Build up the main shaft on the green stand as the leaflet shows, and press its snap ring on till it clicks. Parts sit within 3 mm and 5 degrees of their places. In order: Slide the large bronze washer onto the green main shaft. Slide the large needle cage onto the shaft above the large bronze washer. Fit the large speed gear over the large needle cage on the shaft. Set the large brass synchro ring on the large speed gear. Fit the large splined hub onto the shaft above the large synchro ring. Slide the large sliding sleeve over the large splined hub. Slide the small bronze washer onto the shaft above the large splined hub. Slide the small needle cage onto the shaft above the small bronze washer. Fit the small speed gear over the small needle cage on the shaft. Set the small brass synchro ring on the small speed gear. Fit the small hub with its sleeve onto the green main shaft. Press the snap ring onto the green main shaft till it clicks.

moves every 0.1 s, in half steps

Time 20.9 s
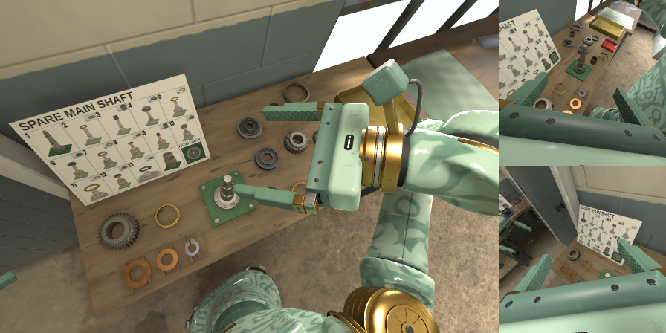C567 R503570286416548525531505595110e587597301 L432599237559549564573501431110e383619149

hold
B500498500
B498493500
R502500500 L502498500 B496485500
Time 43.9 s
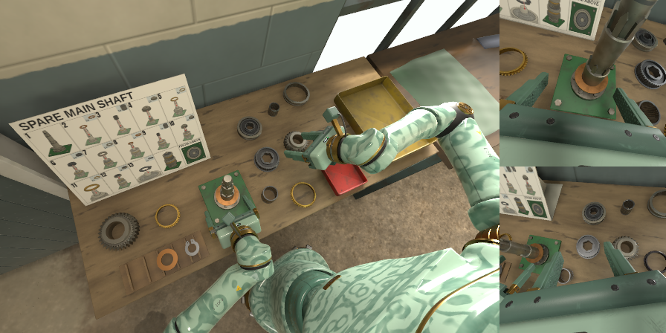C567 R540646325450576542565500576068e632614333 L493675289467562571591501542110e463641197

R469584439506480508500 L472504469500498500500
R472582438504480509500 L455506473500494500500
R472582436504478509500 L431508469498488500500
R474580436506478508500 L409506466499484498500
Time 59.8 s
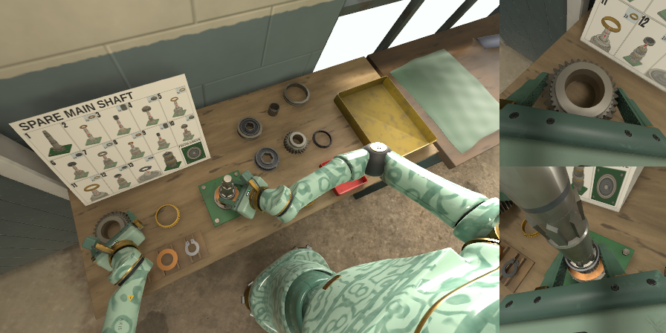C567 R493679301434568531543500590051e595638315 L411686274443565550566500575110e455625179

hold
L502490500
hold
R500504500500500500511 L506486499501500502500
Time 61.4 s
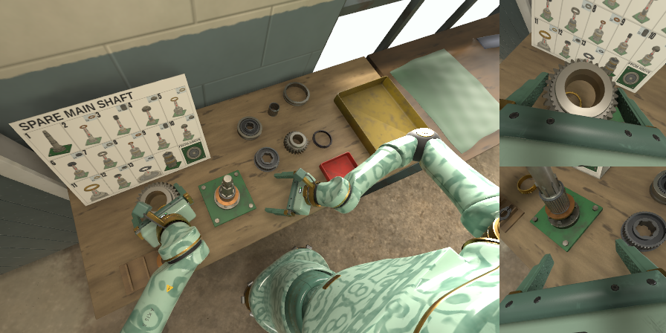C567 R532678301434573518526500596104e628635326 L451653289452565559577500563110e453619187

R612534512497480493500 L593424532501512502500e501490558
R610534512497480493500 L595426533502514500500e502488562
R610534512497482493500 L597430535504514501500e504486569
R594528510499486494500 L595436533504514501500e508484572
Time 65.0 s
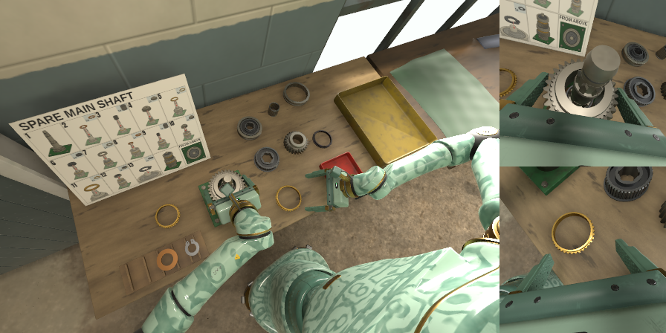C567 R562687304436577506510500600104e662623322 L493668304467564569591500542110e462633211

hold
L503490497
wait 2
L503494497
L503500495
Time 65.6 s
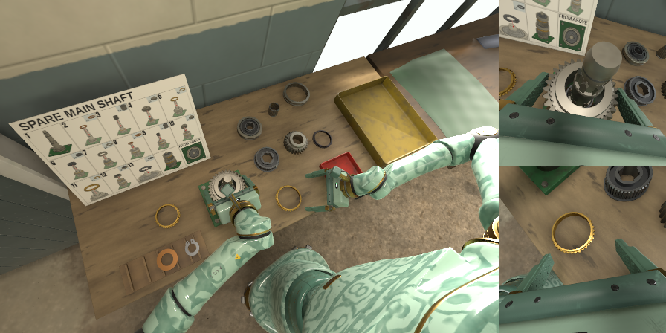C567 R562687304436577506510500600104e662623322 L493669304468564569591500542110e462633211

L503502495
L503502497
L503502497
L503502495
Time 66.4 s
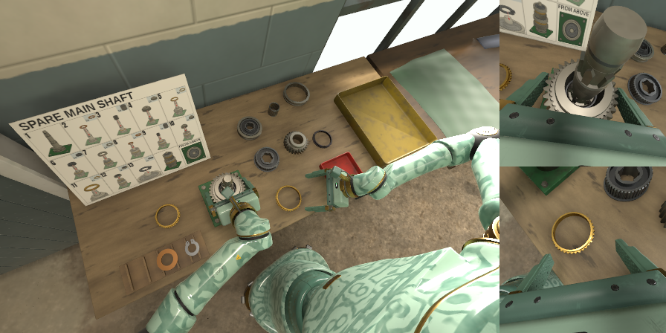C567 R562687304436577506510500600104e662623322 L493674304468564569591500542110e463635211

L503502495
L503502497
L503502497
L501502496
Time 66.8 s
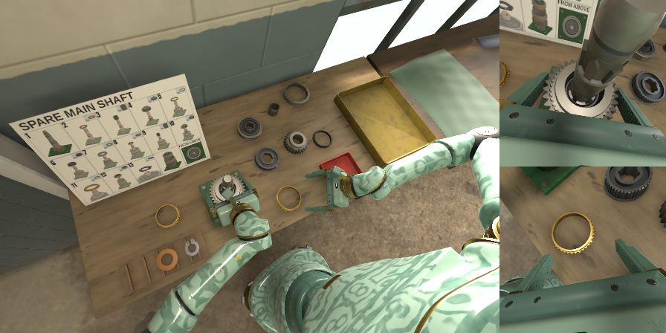C567 R562687304436577506510500600104e662623322 L493676304468564569591500542110e464636210

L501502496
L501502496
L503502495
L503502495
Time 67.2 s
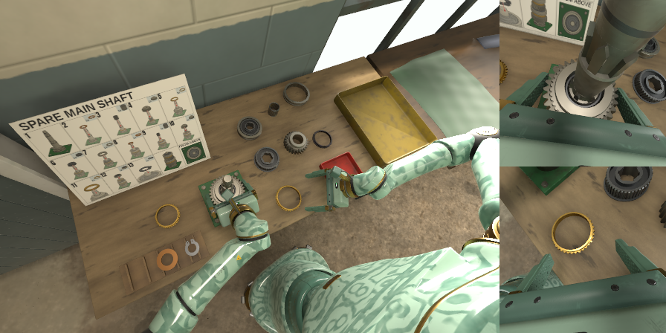C567 R562687304436577506510500600104e662623322 L493679304468564569591500542110e464637210

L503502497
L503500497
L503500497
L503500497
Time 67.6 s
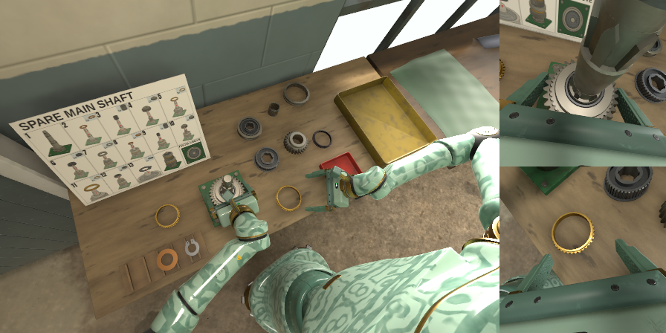C567 R562687304436577506510500600104e662623322 L493681304468564569591500542110e465638210

L503498497
hold
hold
R488498497
R475498494
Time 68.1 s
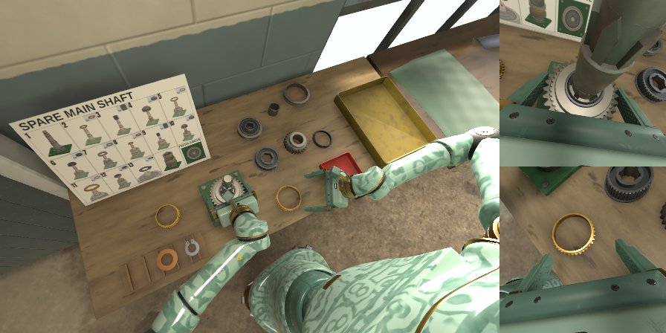C567 R560687304436577506510500600104e662624322 L493681304467564569591501542110e465638210

R453494489502504500500
R442492484502508500500
R448492484500510500500
R466496488500510500500
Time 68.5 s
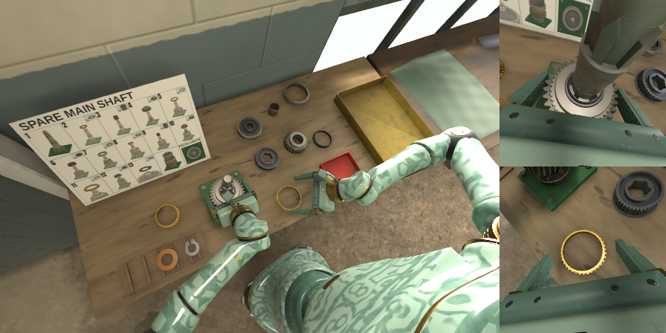C567 R550687301437577510515500599104e650629325 L493681304467564569591501542110e465638210

R483496492
hold
hold
hold
R498504500500504500500
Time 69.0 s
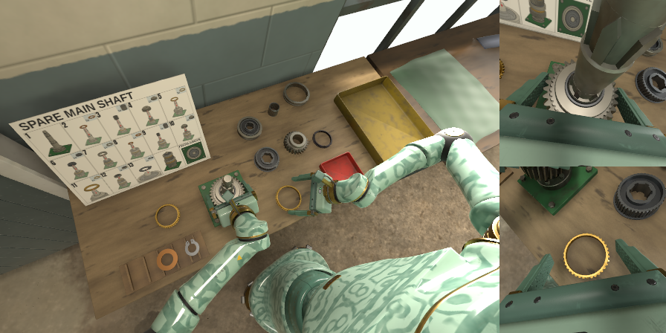C567 R548686301437577511517500599104e647631325 L493681304467564569591501542110e465638210

R496510501500510500500
R494518501502514500500
R494522501502514500500
R496526501500510500500
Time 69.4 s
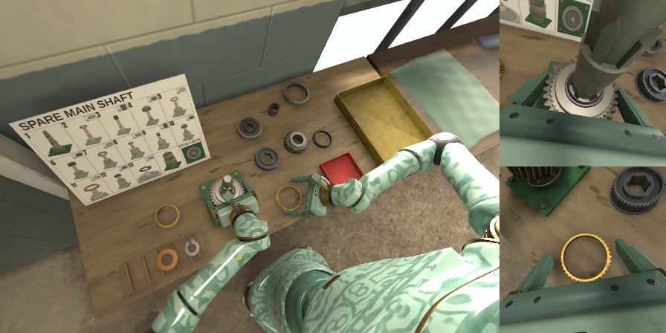C567 R547691301438577517526499597104e645635323 L493681304467564569591501542110e465638210

R498522500
R500514498
hold
hold
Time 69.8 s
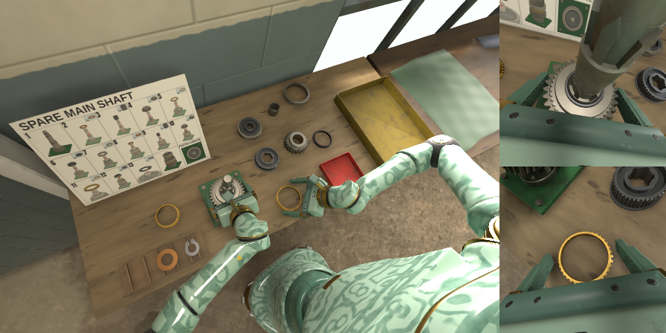C567 R546694301438577517527500596104e644637322 L493681304467564569591501542110e465638210

R502498499500500500460 L500502498500500500510
R500498498500500500460
R500498498500500500460
R500500500500500500490
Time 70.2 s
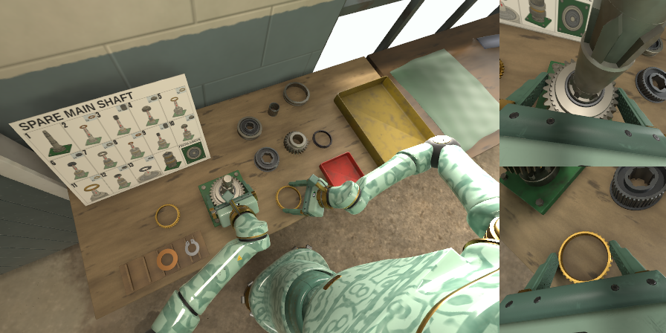C567 R546693301438577517527500596085e644637322 L493681304468564570591500542110e465638210

R500496500500500500490 L503500497
R500484500500500500490 L508498485
R498466500 L515496471
R487438501 L520492458
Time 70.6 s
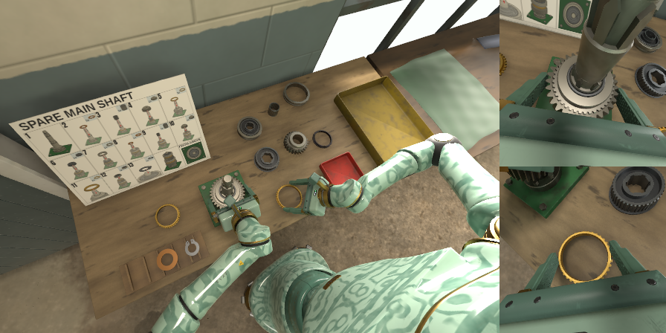C567 R546689301439577517527500596085e644636323 L495681300468564570591500542110e465639208

R475418500 L522486450
R456408502 L523476446
R444408503502502500500 L521470447498502500462
R437408504 L509482453496506499500
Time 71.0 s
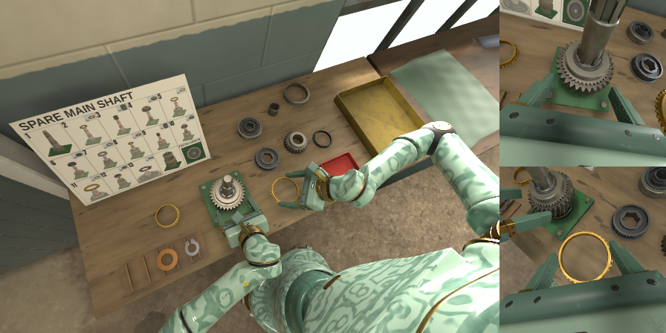C567 R537670302439577518528499596085e635629328 L500676289469565570591500541077e463639202

R437408504 L498500456495508497500
R436408503 L488512462495508497500
R436408501 L475516465495506497500
R434410501 L449516455495500497500
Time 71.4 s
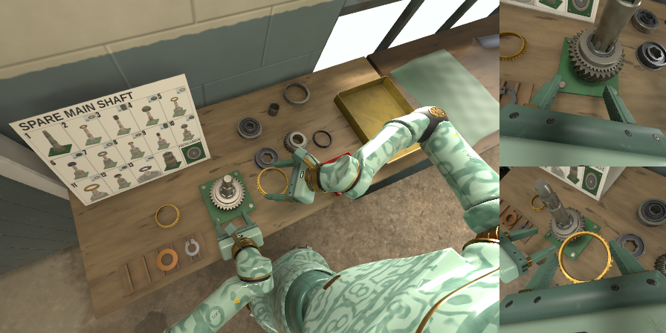C567 R523652303439577518528499596085e619618331 L496679281474568568593500536072e460636194

R432412502 L423514443495492497500
R426418499 L409512433493488496500
R424426499 L403510432494486499500
R429446496 L401508433494484499500
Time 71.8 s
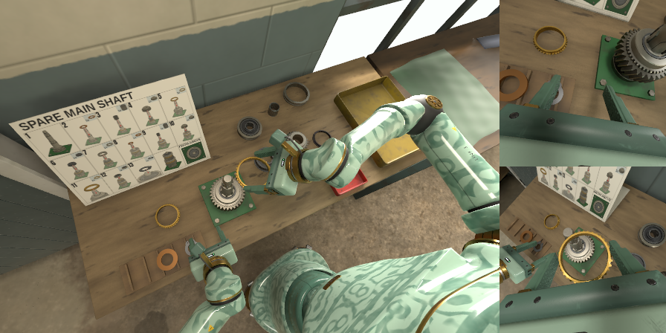C567 R508636303439577518528499596085e604606330 L477682267469571563590500544072e456625176

R436470493 L401506433494484499500
R441496490 L403504434497484497500
R445516489501498502500 L408504437497484497500
R461536493 L429502452496486499500
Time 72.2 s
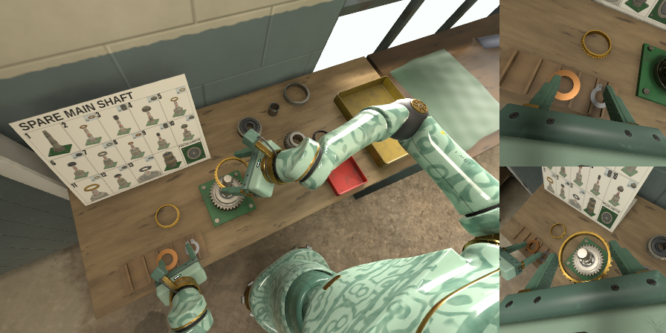C567 R495636301438577518527499596085e593605325 L457683254464574557584499554072e457615160

R476552496500498502500 L454500471
R490566500 L477500486500496500500
R498574500 L491500494500498500500
R502576499
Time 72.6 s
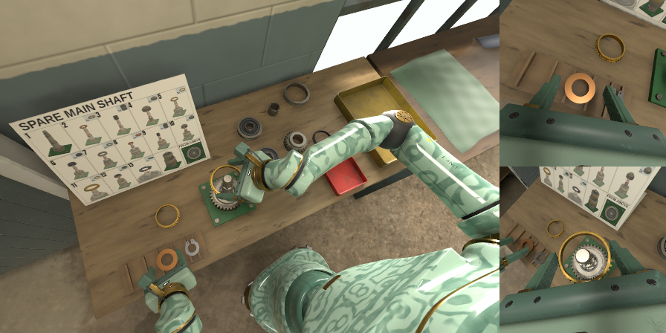C567 R493650301438577517526500596085e591613323 L452683252463574555582499557072e458612157

R502576499
R502576500 L502498500
R502572500
R502558499
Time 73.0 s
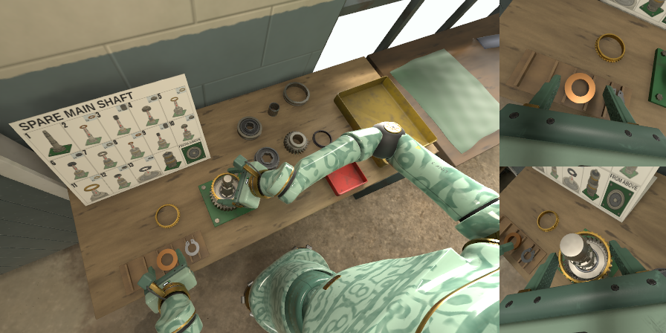C567 R493666301438577517526500596085e593623321 L452683252462574555582499557072e458612157

R502542499
R502522499e502520492
hold
R500498500
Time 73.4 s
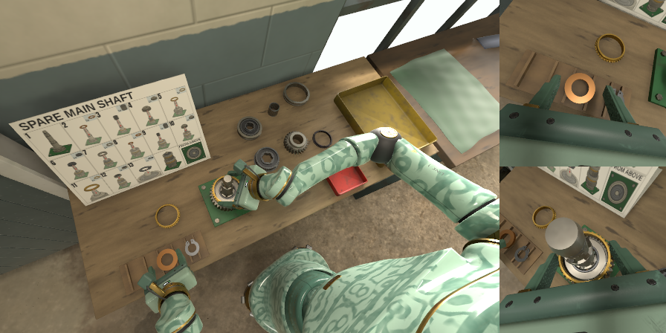C567 R493670301438576517526500596085e593627320 L452683252462574555582499557072e458612157

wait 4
L500500500
hold
hold
hold
R502500500
R502504500
R502508499
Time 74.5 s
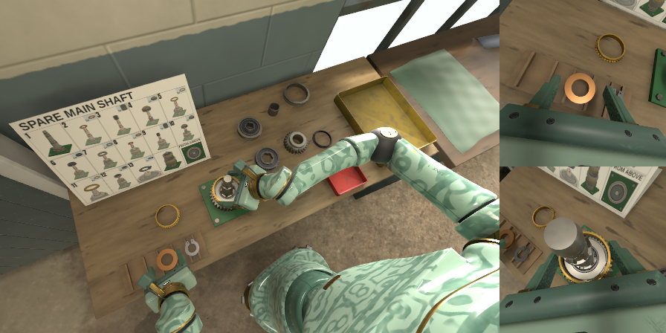C567 R493670301438576517526500596085e594627320 L452684252462574555582499557072e458612157

R500510498
R500510498
R502510500
R502508500
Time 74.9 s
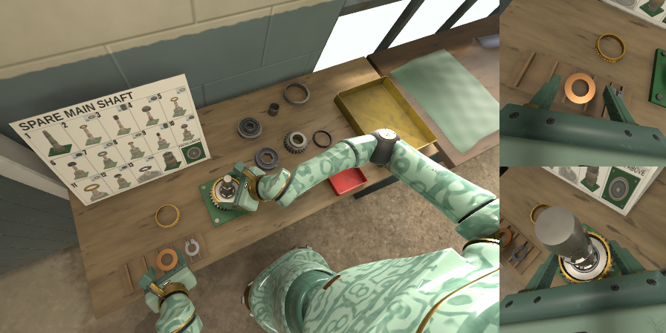C567 R493673301438577517526500596085e594628320 L452684252462574555582499557072e458612157

R500508500
R500508500
R500510500
R500508500
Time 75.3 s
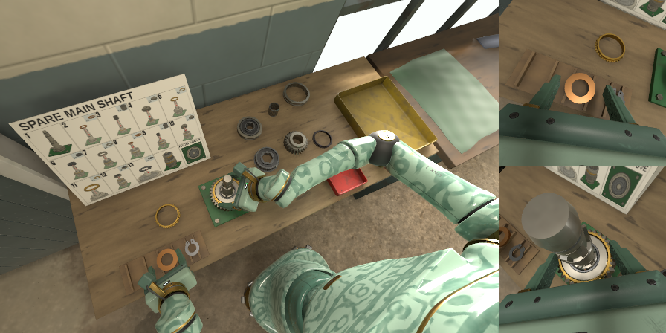C567 R493675301438576517526500596085e594629319 L452683252462574555582499557072e458612157

hold
hold
R500502500500500498518
R502498500
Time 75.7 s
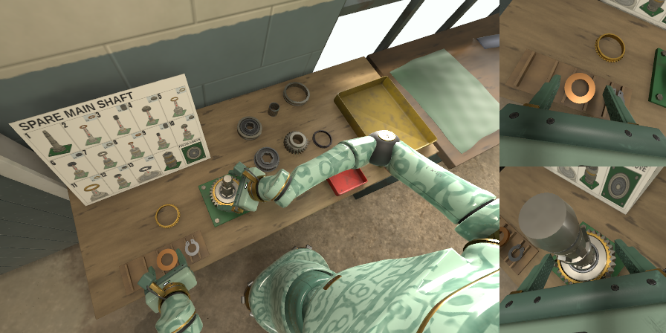C567 R493675301438577517526500596103e594629319 L452684252462574555582499557072e458612157

R509486496
R522470495
R541458499500504500500 L502498500
R553454509500508500500
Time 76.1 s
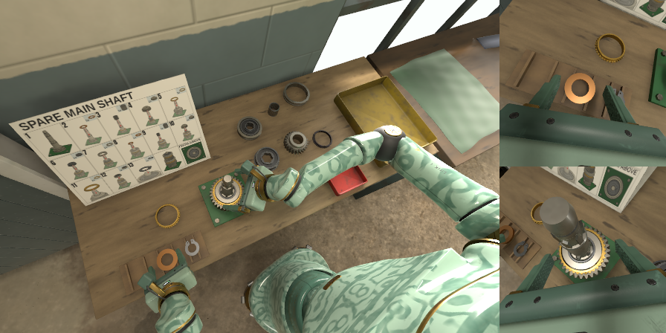C567 R499668301438577518528500596103e597627322 L452684252462574555582499557072e458612157

R557464518500510500500
R555478527500512500500
R546494531500514500500
R539504534501514502500
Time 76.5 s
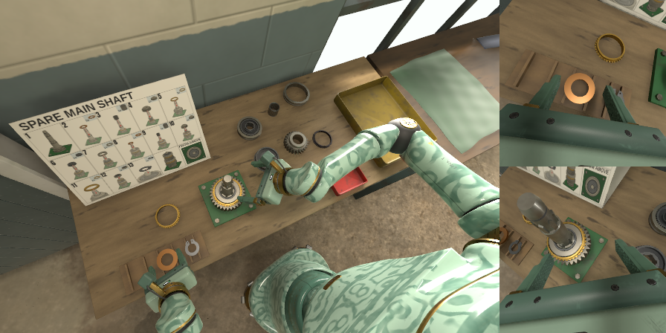C567 R510665306440576524536500593103e606625326 L452683252462574555582499557072e458612157

R546520550501520502500
R556534569500528500500
R559548582500534500500
R556554585501534502500
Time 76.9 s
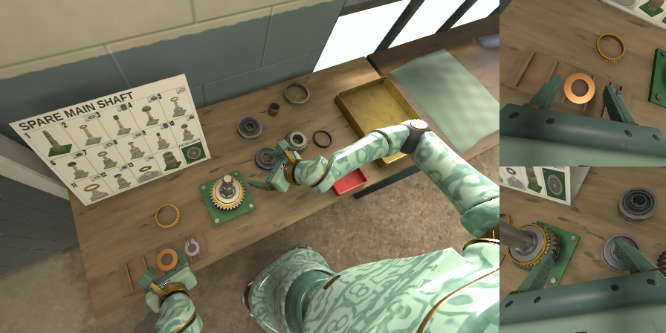C567 R521673321445575536554500584103e616628328 L453683252462574555582499557072e458612157

R553558582501534502500
R548556577502530500500
R537544560502524500500
R524528538500516500500
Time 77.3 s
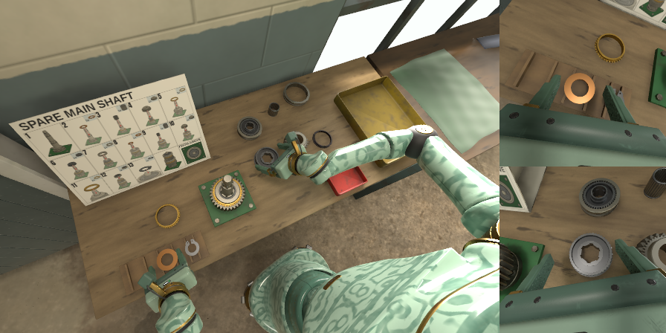C567 R529683335452575546570500572103e624632327 L452683252462574555582499557072e458612157

R512514517500508500500
hold
hold
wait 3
R498498501
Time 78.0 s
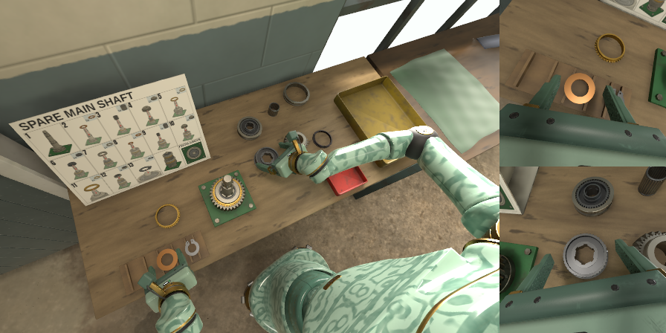C567 R530684336453575547571500570103e625633326 L452684252462574555582499557072e458612157

hold
hold
hold
R498510501
R493520504
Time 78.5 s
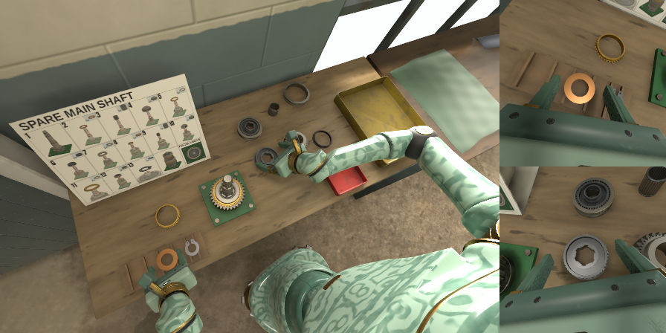C567 R530685337453575547571500570103e625633326 L453683252462574555582499557072e458612157

R493528504500502502500
R497530503
R500530500
R500524500
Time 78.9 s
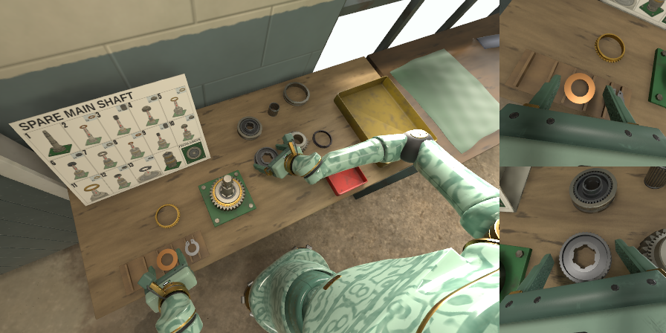C567 R529691337453575548572500570103e624636325 L452684252462574555582499557072e458612157

R500514500
hold
hold
R500498498500500500460
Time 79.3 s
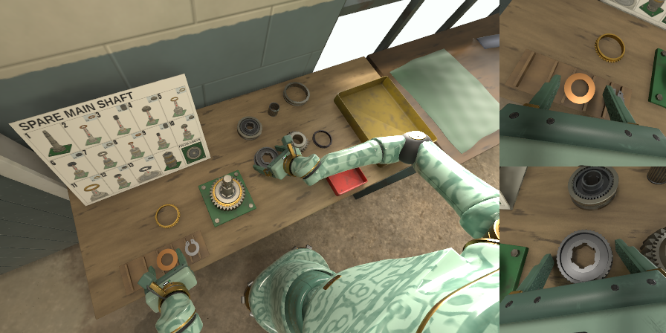C567 R529693337453574548572500570103e623637324 L452683252462574555582499557072e458612157

R500498498500500500460
R500498500502498500460
R500498500502498500490
R500496500500500500490
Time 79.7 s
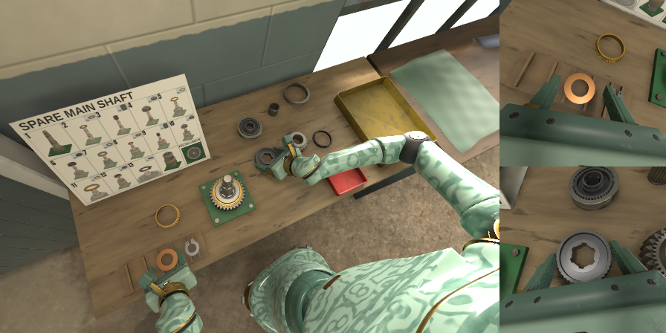C567 R528693337453574547571500570087e624637324 L452684252462574555582499557072e458612157

R500484498500500500490
R499464498
R491434494502498500500
R485410484502494500500
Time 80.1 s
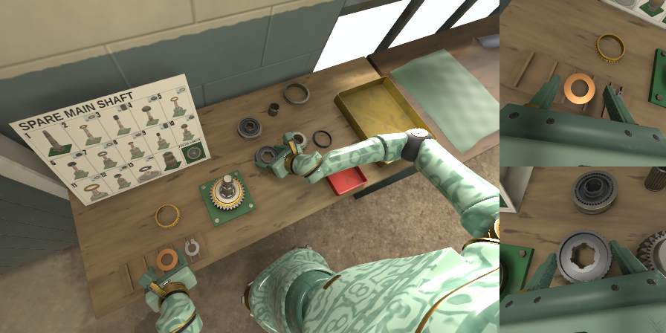C567 R528687337453575547571500571087e623634326 L452684252462574555582499557072e458612157

R473398475502490500500
R462396468500486502500
R457396463500484502500
R457396463502484500500
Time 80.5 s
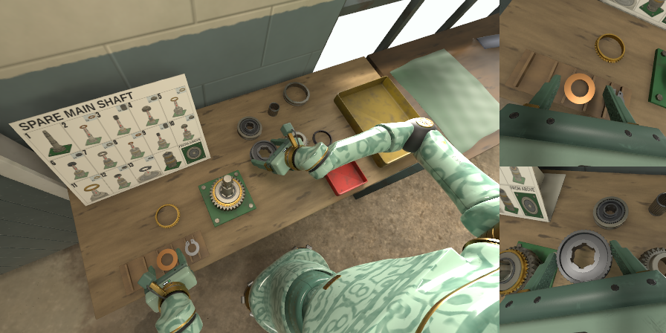C567 R521667331449575542564500577087e618626329 L452684252462574555582499557072e458612157

R458396461502482500500
R456396459501482502500
R453402456501482502500
R450408451501480502500
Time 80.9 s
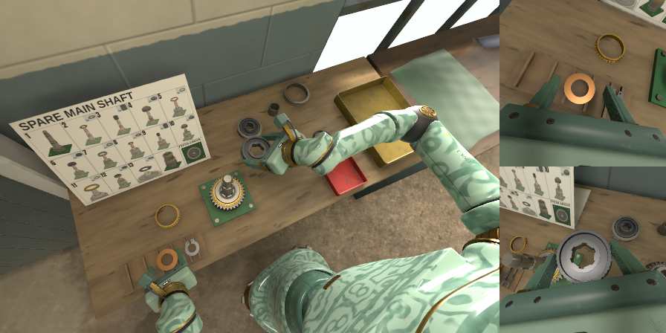C567 R512647323444575536554500584087e609615330 L452684252462574555582499557072e458612157

R449420445500480500500
R449434439500480500500
R450458435501480502500
R454482436501480502500
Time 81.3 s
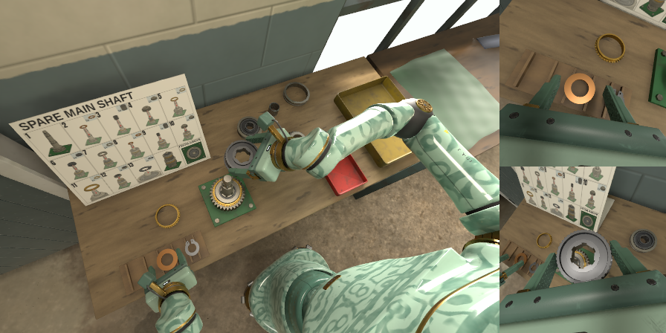C567 R501635311439575527541500591087e597607327 L452684252462574555582499557072e458612157

R460500441500482502500
R468510451500486500500
R481520469500492500500
R493522484
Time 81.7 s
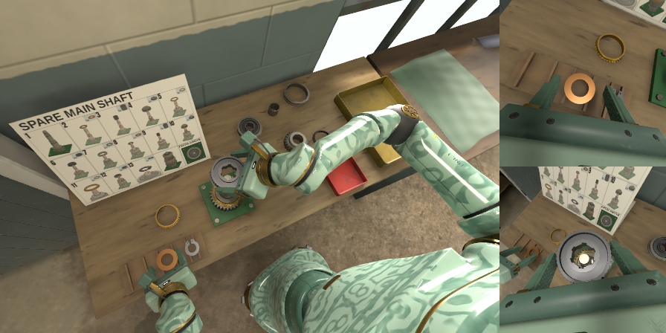C567 R493637301437575521531500595087e590609323 L452684252462574555582499557072e458612157

R501512496500498502500
R502502499
hold
hold
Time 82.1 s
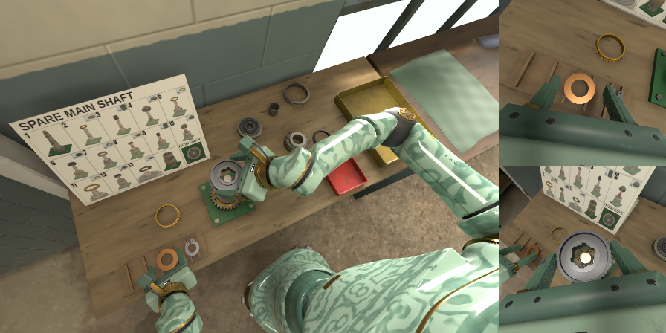C567 R493639301436575520531500595087e590611323 L452684252462574555582499557072e458612157

R502506499
R502518500501500502500
R502536500
R502546499
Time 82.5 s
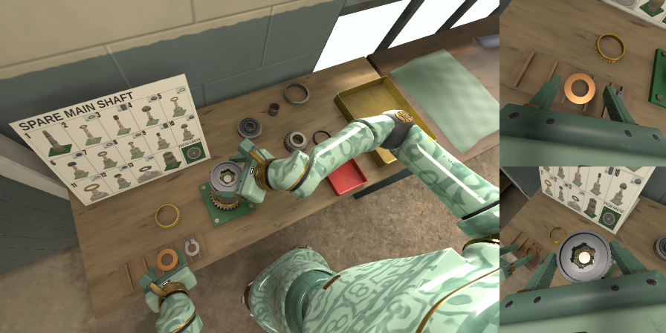C567 R493644301436574521531500595087e591614323 L452684252462574555582499557072e458612157

R502542499
R504528499
R504512499
hold
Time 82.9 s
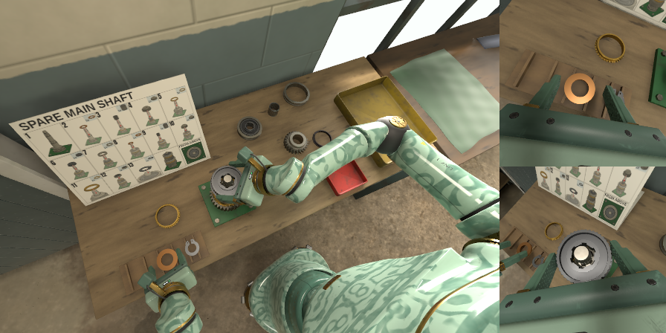C567 R493651301436574521531500595087e592618322 L452684252462574555582499557072e458612157

hold
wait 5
R502496500
R502500500502502500500
R502506500
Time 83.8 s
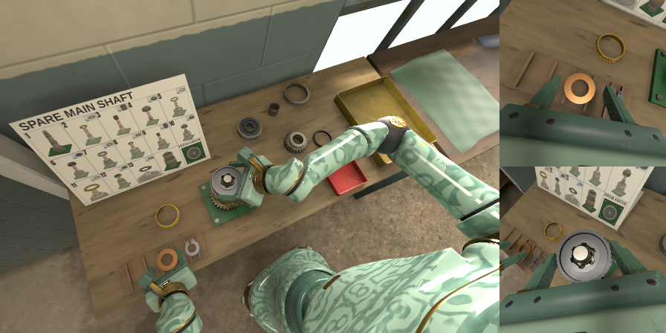C567 R493652301436574521531500595087e592618322 L452684252462574555582499557072e458612157

R502508499500502500500
R502508499
R502506499
R502508499
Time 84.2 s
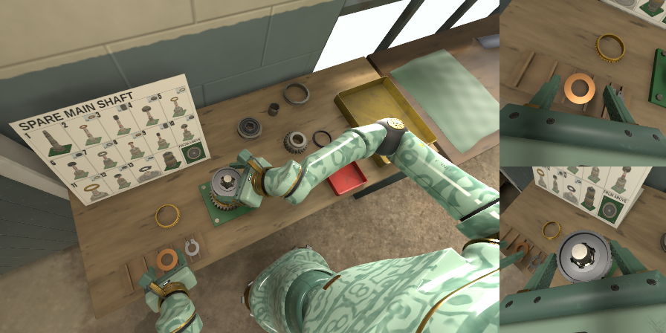C567 R493654301437574522532500595087e592620322 L452684252462574555582499557072e458612157

R502508499
R502508499
R502508499
R502506499
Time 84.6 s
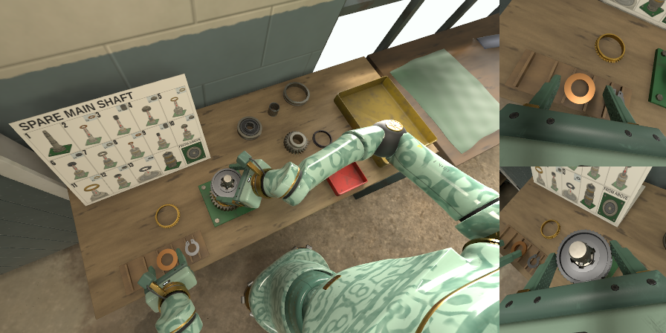C567 R493657301437574522532500595087e592621322 L452684252462574555582499557072e458612157

R502506499
R502506499
R502506499
R502506499
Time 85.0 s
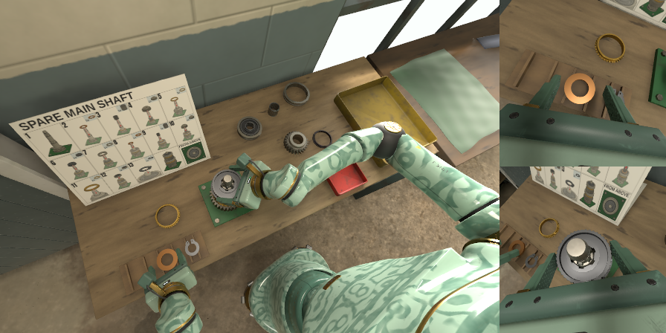C567 R493659301437574522532500595087e592623321 L452684252462574555582499557072e458612157

R502506499
R502508499
R502508500
R502506500
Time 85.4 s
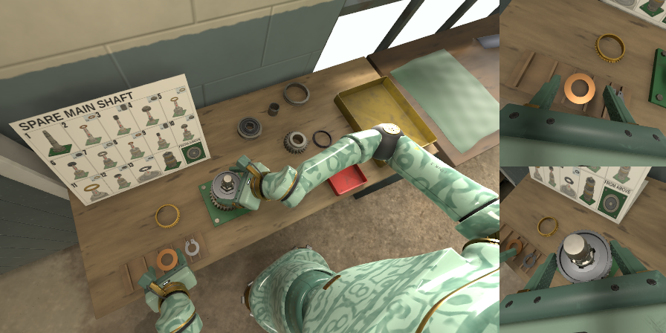C567 R493662301437574522532500595087e593624321 L452684252462574555582499557072e458612157

R502506499
R502508499
R502508499
R502506499
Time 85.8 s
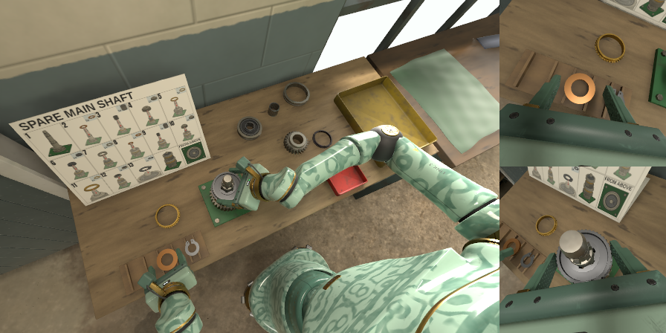C567 R493664301437574522532500595087e593625320 L452684252462574555582499557072e458612157

R502506499
R502506499
R502510500
R502516500
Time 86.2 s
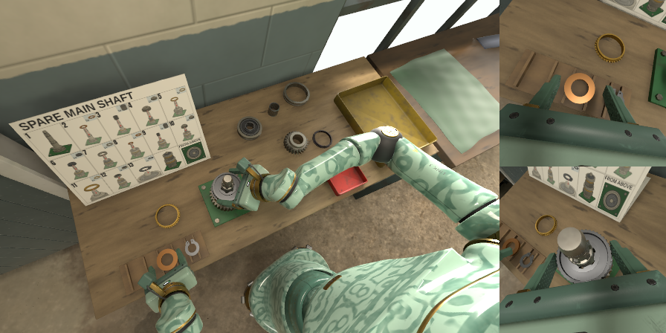C567 R493665301436574522532500595087e593626320 L453683252462574555582499557072e458612157

R502520500
R502524499
R502530499
R500498500500500500500
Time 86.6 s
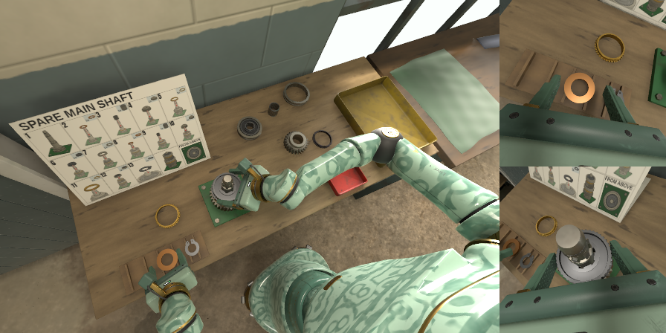C567 R493667301435573522532500595087e594628320 L453684252462574555582499557072e458612157

hold
hold
hold
hold
